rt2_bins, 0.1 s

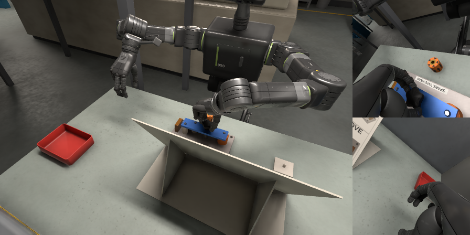R 521 -288 992, 0 0 -100, 100 0 0, 54, tips 15 12 125, 23 81 125, 6 81 125, -10 40 66, -22 39 60. L 509 31 938, 0 0 -100, 56 83 0, 35, tips 14 -21 125, 24 -71 125, 6 -70 125, -10 -43 56, -22 -42 51. Base. Camera 1004 149 1426, -66 -32 -68, -44 90 1

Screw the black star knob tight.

0 128 128 128 128 128 128 110 128 128 128 128 128 128 128 128 128 128 128 128 128 128 128 127 128 128 127 128 169 139 128 133 128 128 124 128 128 124 128 128 129 130 128 129 129 128 128 128
